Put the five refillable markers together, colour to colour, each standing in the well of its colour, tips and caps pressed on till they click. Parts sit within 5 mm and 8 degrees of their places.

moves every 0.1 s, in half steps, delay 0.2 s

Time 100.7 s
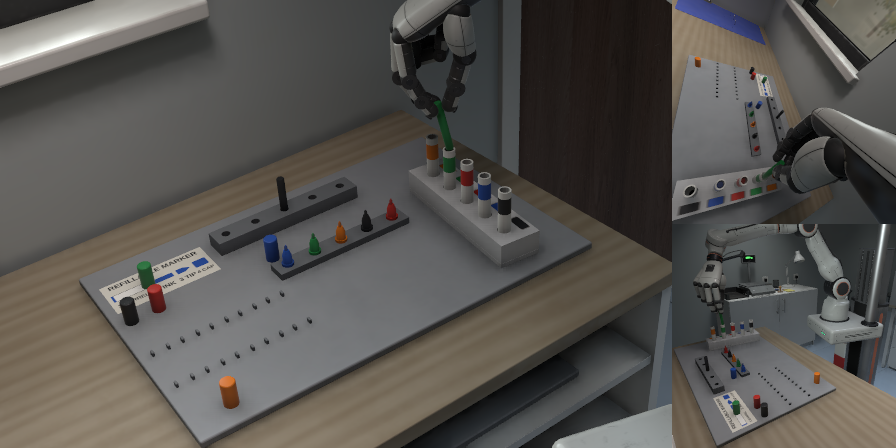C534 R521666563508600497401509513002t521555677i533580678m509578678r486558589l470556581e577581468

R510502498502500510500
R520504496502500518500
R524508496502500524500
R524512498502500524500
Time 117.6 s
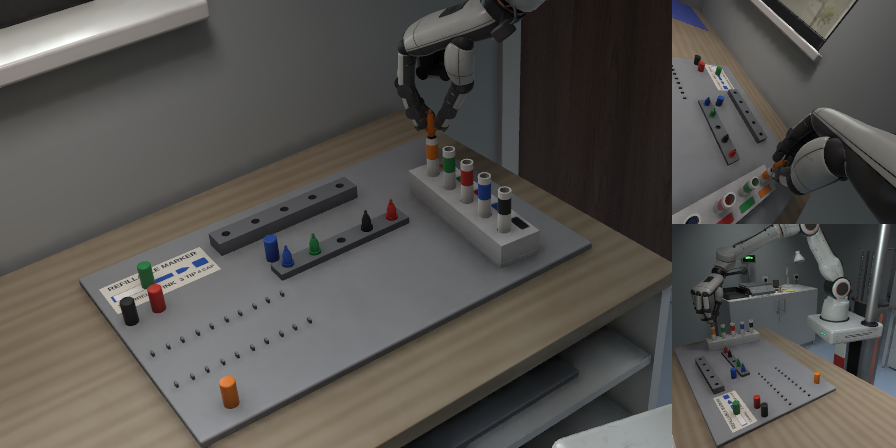C534 R519677573491599504412490546004t521553677i534579678m509578679r486558589l470556581e580579465

hold
hold
hold
R500504498t500507498i499497499m499496498r500500499
R500506498t501511497i499495498m499494497r500501496l501501497
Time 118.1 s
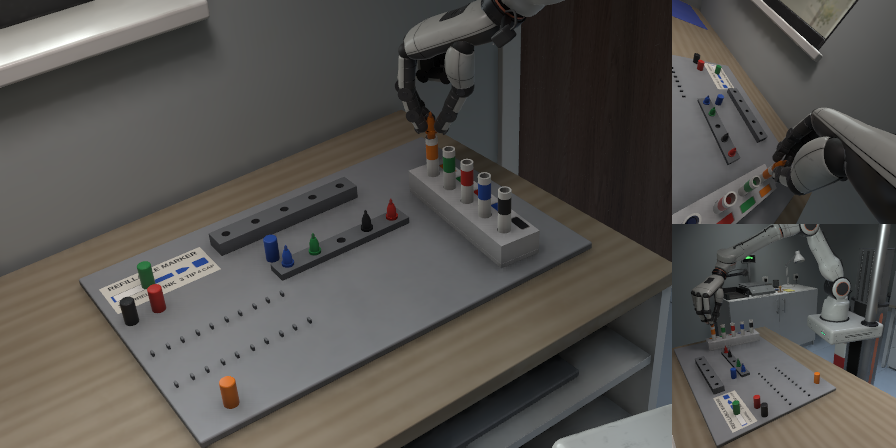C534 R519678573491599505412490546004t521553677i534579678m509578679r486558589l470556581e580579466

R502512498
R502516498t501511497r500501496l501501497
R502520498r499501496l500501497
R502522496
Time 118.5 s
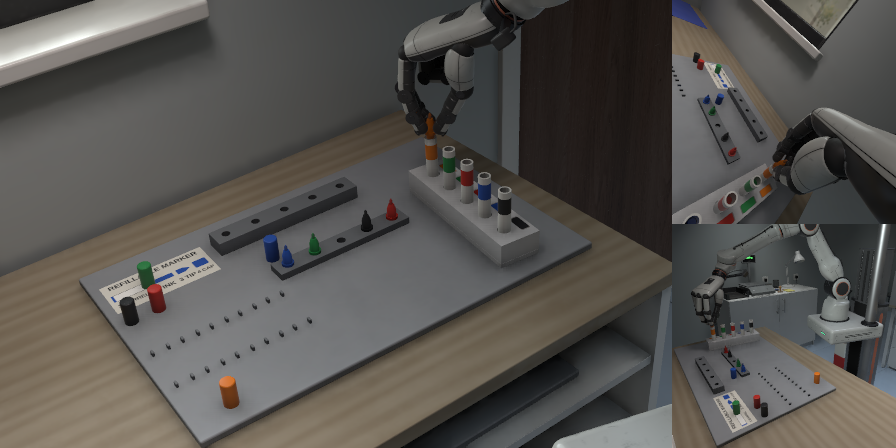C534 R519679573491599505412489546002t521555676i534579678m509577678r486559585l470557577e580579466

R500524496r500501496l500501497
R500524496
R500520496t500509497i499494498r500502497l500501498
hold
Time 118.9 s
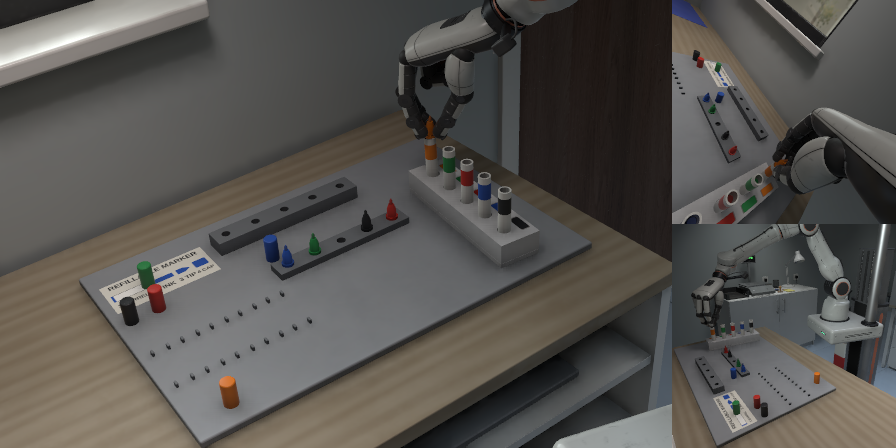C534 R519681573490599505412489546001t521556676i534579678m509577678r486560581l469558574e579580467

hold
R502510494t500504499i499497499m500498499
R502504494t500500501i499500500m500500501r500499501
R500500496t500499500i500501500m500501500
